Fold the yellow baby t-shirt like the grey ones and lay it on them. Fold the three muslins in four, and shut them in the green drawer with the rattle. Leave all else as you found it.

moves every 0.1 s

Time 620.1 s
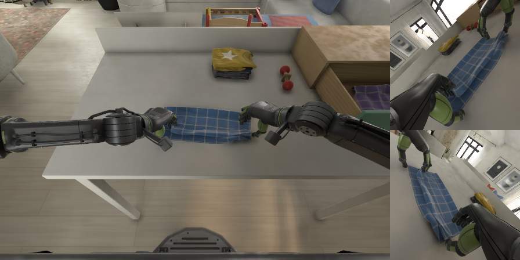C554 R548621343490599514445483582043t515518625i521575625m504576625r487576622l473578609e625573269 L479623340507599515456517412043t515482625i521425625m504424625r488424622l472422609e391565291 E500554

R500500489 L497499491
R500500488 L497499488
R501500486 L496499486
R501500485 L495499486
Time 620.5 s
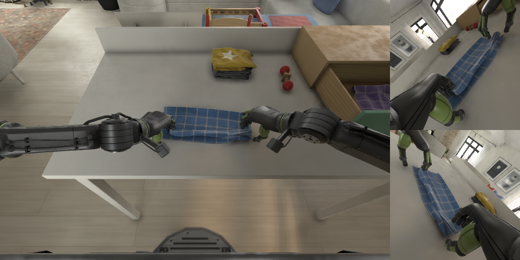C554 R549621338490598514446483582043t515518625i521575625m504576625r487576622l473578609e627572266 L478622336507599515456517412043t515482625i521425625m504424625r488424622l472422609e389565289 E500554

R501500484 L495499486
R501499484 L495499485
R501498484 L494498486
R501496486499498499500 L494496487500502500500
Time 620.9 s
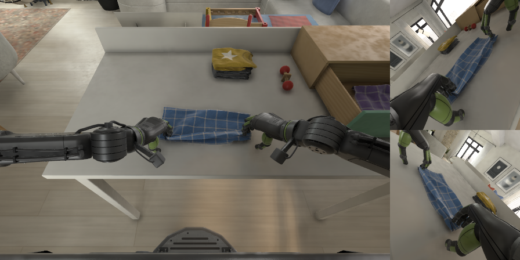C554 R549622332490599514446483582043t515518625i521575625m504576625r487576622l473578609e629570261 L476622330507599515456517412043t515482625i521424625m504424625r488424622l472422609e387565286 E500554

R501493488499496499500 L494494489499504500500
R502489491499494499500 L493489492499506501500e491485493
R502484494498492498500 L491484494498508501500
R503478498497491498500 L490478498497510502500
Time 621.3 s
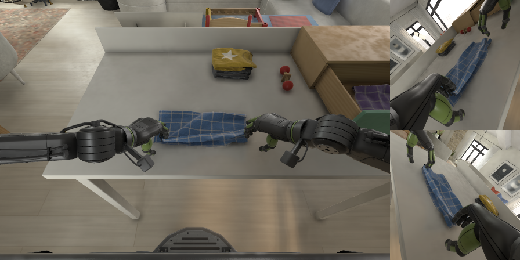C554 R550617328491599511438486577043t515518625i521575625m504576625r487576622l473578609e631566260 L473618327508599513448515416043t515482625i521424625m504424625r488424622l472422609e382560282 E500554

R502473501497490498500 L489473501497511502500
R503471504498489497500 L489470505498511502500
R503471506498489497500 L490471507498511502500
R502475507498491498500 L492475507498510501500
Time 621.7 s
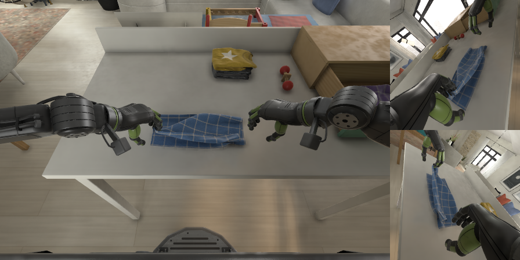C554 R552606330494600507427491567043t515518625i521575625m504576625r487576622l473578609e631562263 L468606328506600508435510425043t515482625i521424625m504424625r488424622l472422609e379550278 E500554

R501480507498492498500 L495480506498509501500
R500488504498495499500 L497489503
L499496500499502500500
R500499499500500500500
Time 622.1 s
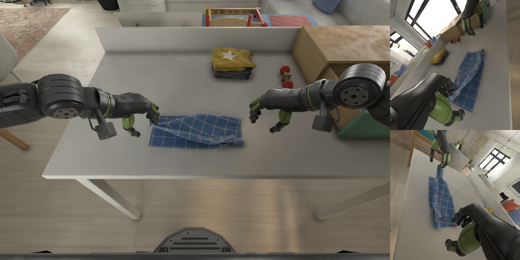C554 R552600332495600503421494561043t515518625i521575625m504576625r487576622l473578609e630561266 L467601330506600505428508431043t515482625i521424625m504424625r488424622l472422609e378547277 E500554

hold
hold
hold
L501499500t500494500i500504500m500505500r500505500l500504500
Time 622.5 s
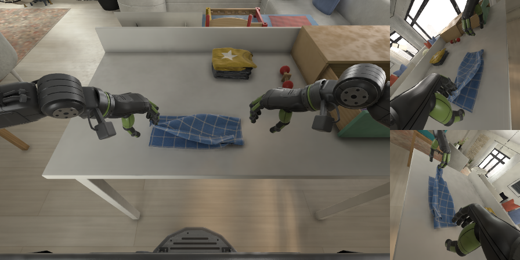C554 R552600332495600504421494562043t515518625i521575625m504576625r487576622l473578609e630561266 L467601330506600505428508431042t515482625i521425625m504424625r488424622l472422609e378547277 E500554

L502499501
L502499501t500495500i500504500m500505500r500505500l500504500
L502499501t500495500i500504500m500505500r500505500l500504500
L503499501t500496500i500504500m500505500r500505500l500505500
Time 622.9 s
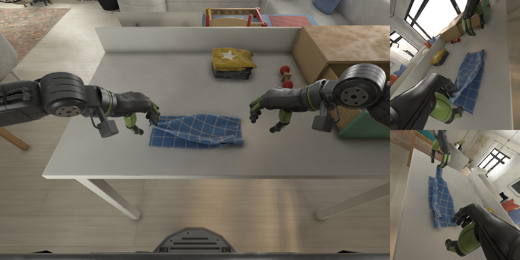C554 R552600332495600504422494562043t515518625i521575625m504576625r487576622l473578609e630561266 L468601331506600505428508431029t515475625i521430625m504432625r488431622l472428609e379546278 E500554

L503499501t500495500i500504500m500505500r500505500l500505500
L502499501t500495500i500504500m500505500r500505500l500505500
L502498502t500495500i500504500m500505500r500505500l500506500
L502498502t500495500i500504500m500505500r500505500l500506500
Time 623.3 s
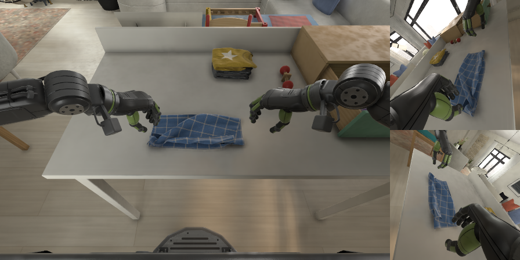C554 R552600332495600504422494562043t515518625i521575625m504576625r487576622l473578609e630561266 L469601332506600505428508431019t515469625i521435625m504437625r488437622l472434610e380546280 E500554

L502499501t500495500i500504500m500505500r500505500l500506500
L502499501t500495500i500505500m500505500r500505500l500506500
L502499501t500495500i500505500m500505500r500505500l500506500
L502499501t500495500i500505500m500505500r500505500l500506500
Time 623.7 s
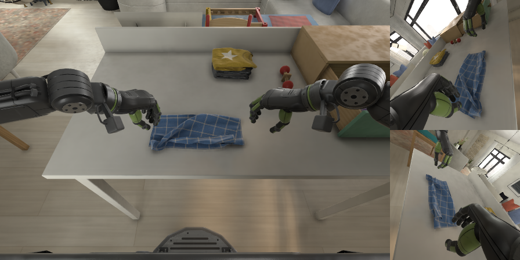C554 R552600332495600504422494562043t515518625i521575625m504576625r487576622l473578609e630561266 L470601333506600505428508431005t515463625i521441625m504444625r488444622l472443610e381546281 E500554

L502499501t500495500i500505500m500505500r500505500l501505500
Lt500495500i500505500m500505500r500504500
Li500505500
Li500503500m500501500
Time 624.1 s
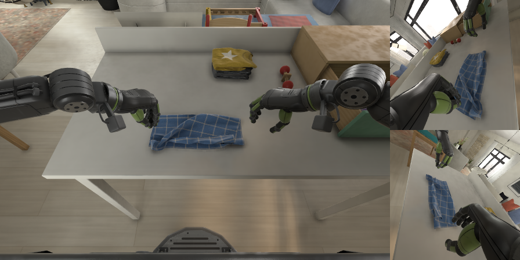C554 R552600332495600504422494562043t515518625i521575625m504576625r487576622l473578609e630561266 L470601333506600505428508431000t515458625i521446626m504449626r488449622l473447610e381546282 E500554

Lt500494498i500503499m500502499
Lt501490497i499505498
Lm500502499
Lt500496498i500502499m500501499
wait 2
L500496500502499499500
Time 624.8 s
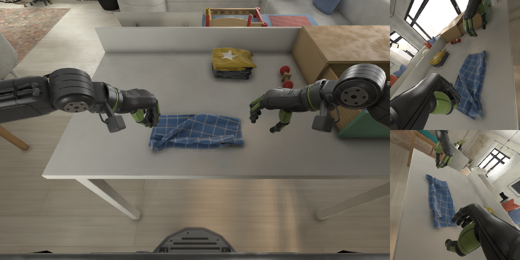C554 R552600332495600504422494562043t515518625i521575625m504576625r487576622l473578609e630561266 L470601333506600505428508431000t515457624i521446625m504450625r488449622l473447610e381546282 E500554

L500492502504499498500
L499488503505498496500e495497493
L499485503506497494500e493497490
L500483504508497493500
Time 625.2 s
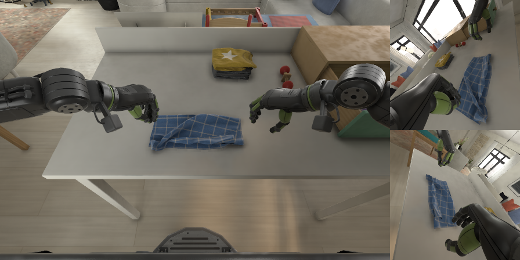C554 R552600332495600504422494562043t515518625i521575625m504576625r487576622l473578609e630561266 L470596335511599512431517429000t515457624i521446625m504450625r488449622l473447610e379546279 E500554

L500483504508497494500
L500483504507497494500
L501484503507497494500
L500484503507497494500
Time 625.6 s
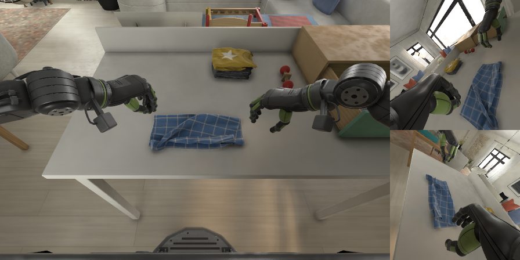C554 R552600332495600504422494562043t515518625i521575625m504576625r487576622l473578609e630561266 L471589338519595524437531429000t515457624i521446625m504450625r488449622l473447610e377547275 E500554

L500484503507497494500
L500484504507497494500
L501484504506498494500
L501484503506498495500
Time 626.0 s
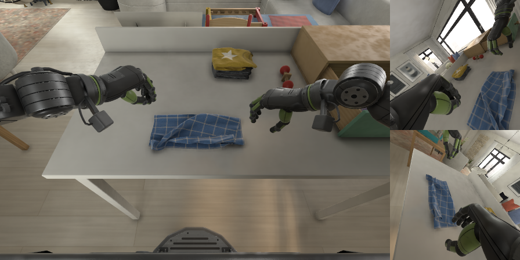C554 R552600332495600504422494562043t515518625i521575625m504576625r487576622l473578609e630561266 L472582340526590534443543430000t515457624i521446625m504450625r488449622l473447610e376548273 E500554

L501484503506497495500
L501484503506497495500
L500485503506498495500
L500487502506498495500
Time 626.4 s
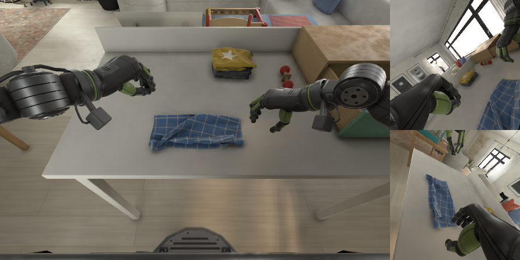C554 R552600332495600504422494562043t515518625i521575625m504576625r487576622l473578609e630561266 L472576342531585543449553432000t515457624i521446625m504450625r488449622l473447610e375549271 E500554

L501491501504499497500
L500495500502499499500
L500497500
hold
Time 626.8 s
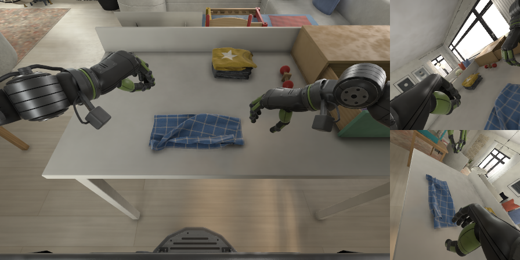C554 R552600332495600504422494562043t515518625i521575625m504576625r487576622l473578609e630561266 L472573343533582547452557434000t515457624i521446625m504450625r488449622l473447610e375550271 E500554

hold
hold
L497503496498503502500t500498499i500501499m500499500r500498500l499498500
L495508493497506504500t500508501i500493501m500490501r499490501l500494500
L492513491495509506500t500518501i500485501m500485501r500486500l499484500
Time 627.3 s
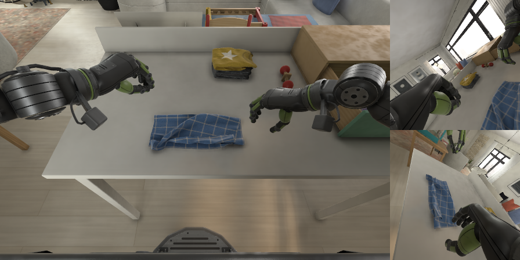C554 R552600332495600504422494562043t515518625i521575625m504576625r487576622l473578609e630561266 L471575342533584543447554435000t515458624i521445625m504447625r487445622l472445610e375549269 E500554

L490518489494511508500t500521501i500483500m501484500r500485500l500481500
L490520488494512509500m500487500
L491521489493512509500t500507499r500492500l501493499e500490497
Re500498500 L493521489493513509500m500496500e501490502
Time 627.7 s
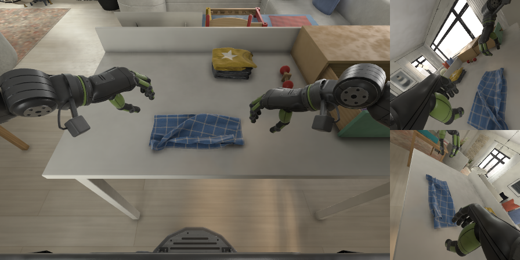C554 R552601332495600504422494562043t515518625i521575625m504576625r487576622l473578609e630561266 L467585337528591529430540441034t515478625i521428625m504429626r487430622l472426609e373546267 E500554

R500500499 L495523489493513510500l500499500
L497525489493513510500
L498524489493513509500
L499525489494512509500
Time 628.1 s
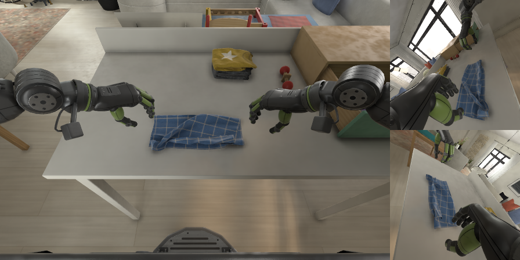C554 R552601332495600504422494562043t515518625i521575625m504576625r487576622l473578609e630561266 L465594333520597517417526451036t515479624i521428625m504428625r487427622l472425609e375545270 E500554

L500526490494511508500
L502528490494510508500
L502528491495509507500
L502523493497508505500
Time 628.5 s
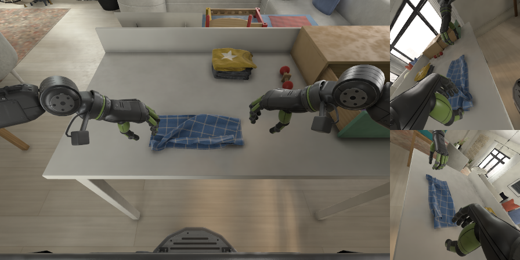C554 R552601332495600504422494562043t515518625i521575625m504576625r487576622l473578609e630561266 L465607328510599505408511463036t515479624i521428625m504428625r487427622l472425609e378547276 E500554

Re500501500 L501517495498506504500e506501510
L500509497
hold
hold
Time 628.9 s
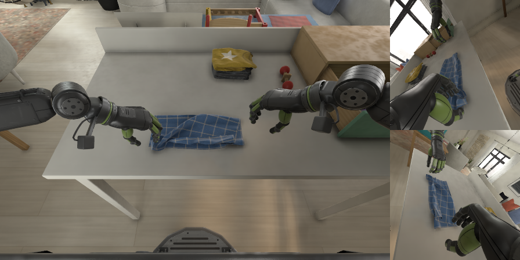C554 R552601332495600504422494562043t515518625i521575625m504576625r487576622l473578609e630561266 L466613326505600502405506470036t515479624i521428625m504428625r487427622l472425609e379547279 E500554

L501501498499500500500
L502505498
L502509499
L503511499
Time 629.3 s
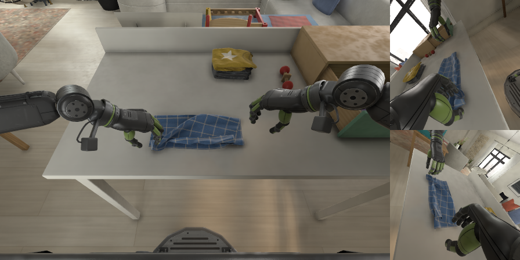C554 R552601332495600504422494562043t515518625i521575625m504576625r487576622l473578609e630561266 L466616326505600501405505470036t515479624i521428625m504428625r487427622l472425609e380548280 E500554

L503511499
L502511499
L501512499
L502512499
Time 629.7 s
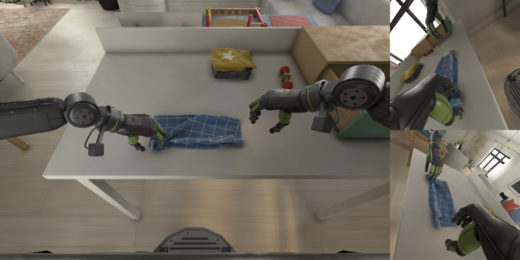C554 R552601332495600504422494562043t515518625i521575625m504576625r487576622l473578609e630561266 L467621326505600501405505470036t515479624i521428625m504428625r487427622l472425609e381550281 E500554

L501510499
L501506499
L500502499
hold
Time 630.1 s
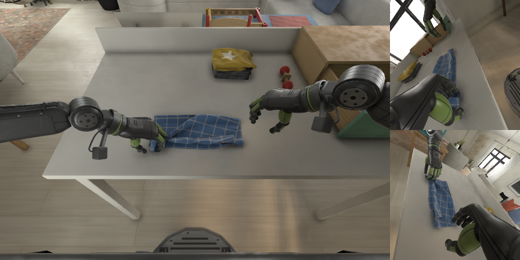C554 R552601332495600504422494562043t515518625i521575625m504576625r487576622l473578609e630561266 L468624326505600501405505470036t515479624i521428625m504428625r487427622l472425609e382552282 E500554

hold
hold
L500500499t500496500i500505500m500505500r500506500l500505500
hold
L500499499t500496500i500505500m500505500r500506500l500505500
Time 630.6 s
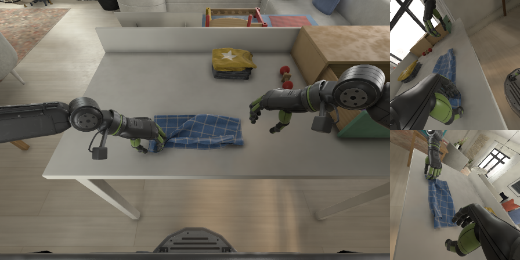C554 R552601332495600504422494562043t515518625i521575625m504576625r487576622l473578609e630561266 L468624326505600501405505470028t515475624i521432625m504432625r487433622l472430609e382552282 E500554

Lt500497500i500505500m500505500r500506500l500505500
Lt500497500i500505500m500505500r500506500l500505500
Lt500497500i500505500m500505500r500506500l500506500
Lt500497500i500505500m500505500r500506500l500506500
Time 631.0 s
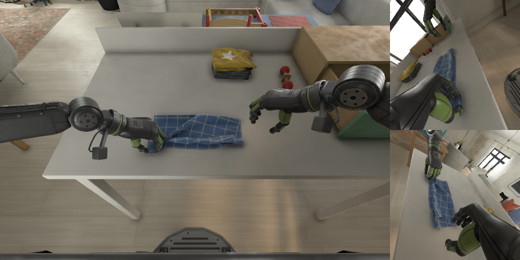C554 R552601332495600504422494562043t515518625i521575625m504576625r487576622l473578609e630561266 L468624326505600501405505470019t515472624i521438625m504438626r487440622l472436609e382552282 E500554

Lt500496500i500505500m500505500r500506500l500506500
Lt500496500i500505500m500506500r500506500l500506500
Lt500502500i500506500m500506500r500506499l501506500
Li500506500m500506500r500506499l501506500
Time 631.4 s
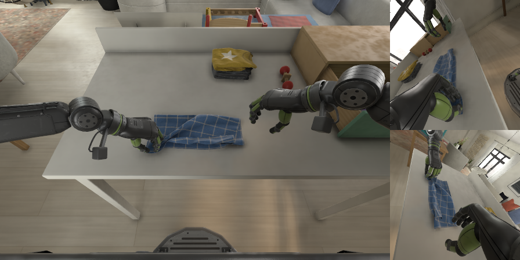C554 R552601332495600504422494562043t515518625i521575625m504576625r487576622l473578609e630561266 L468624326505600501405505470010t515470624i521445626m504445626r487447622l472444610e382552282 E500554

Li500506500m500506500r500506500l500506500
Lt500501500i500506499m500506499r500505500l500506500
Lt500498500
Lt500491499i499504499m500501499
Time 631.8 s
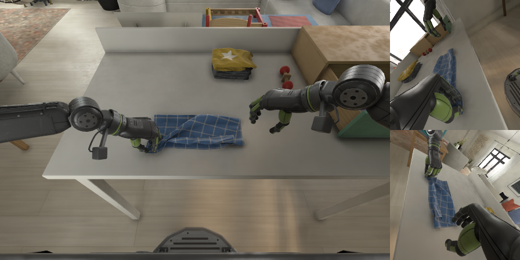C554 R552601332495600504422494562043t515518625i521575625m504576625r487576622l473578609e630561266 L468624326505600501405505470005t515471624i521451625m504452625r487453621l472451610e382552282 E500554

Lt500494500m500502500
Lt500494500
Lt500496501i500501500
Lt500495500
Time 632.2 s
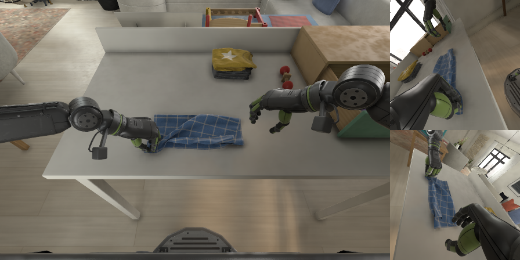C554 R552601332495600504422494562043t515518625i521575625m504576625r487576622l473578609e630561266 L468624326505600501405505470000t515464625i521452625m504453625r487453621l472451610e382552282 E500554

Lt500494500
Lt500493500
Lt500493500
Lt500491499
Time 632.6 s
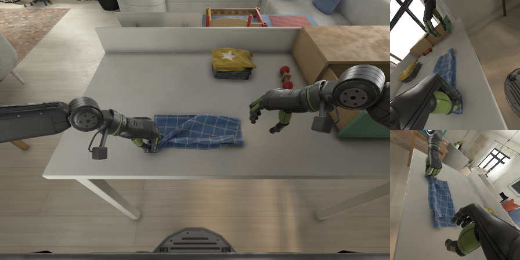C554 R552601332495600504422494562043t515518625i521575625m504576625r487576622l473578609e630561266 L468624326505600501405505470000t514462626i521452625m504453625r487453621l472451610e382552282 E500554

Lt501491498
Lt502485494i499507497m500504498
Lt503477490i499512495m501506497
Lt503474488i498514494m501507496
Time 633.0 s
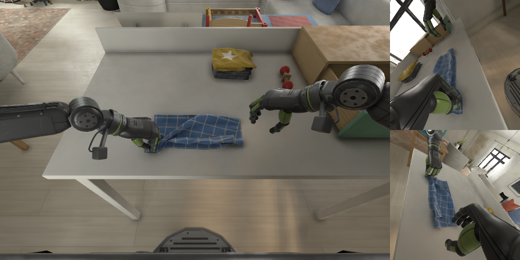C554 R552601332495600504422494562043t515518625i521575625m504576625r487576622l473578609e630561266 L468624326505600501405505470000t514458625i523453625m504453625r487453621l472451610e382552282 E500554

hold
Lt503477490
Li495508496
hold
hold
